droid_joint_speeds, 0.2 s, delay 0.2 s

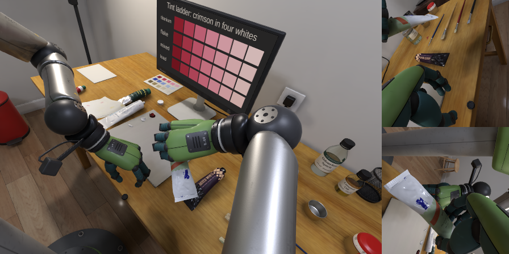R joints 48 28 -50 91 105 -93 -138, 457 -20 202, 13 70 -70, -99 11 -7, 31, tips 13 25 124, 21 71 125, 5 71 125, -12 68 121, -28 69 109. L joints 31 36 -81 127 4 -72 58, 342 17 61, 3 -3 -100, -86 51 -4, 36, tips 15 -21 124, 24 -72 125, 6 -72 125, -10 -40 66, -21 -39 60. Camera 324 -261 520, 41 61 -68, 89 -44 13

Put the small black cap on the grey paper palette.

[0.00, 0.00, 0.00, 0.00, 0.00, 0.00, 0.00, 0.83, 0.000, 0.000, 0.000, 0.000, 0.000, 0.000, 0.000, 0.000, 0.000, 0.000, 0.000, 0.000, 0.000, 0.000, 0.000, -0.30, -0.29, 0.01, -0.15, -0.47, -0.40, 0.41, 0.61, 0.000, 0.000, 0.000, 0.000, 0.000, 0.000, 0.000, 0.000, 0.000, 0.000, 0.000, 0.000, 0.000, 0.000, 0.000]
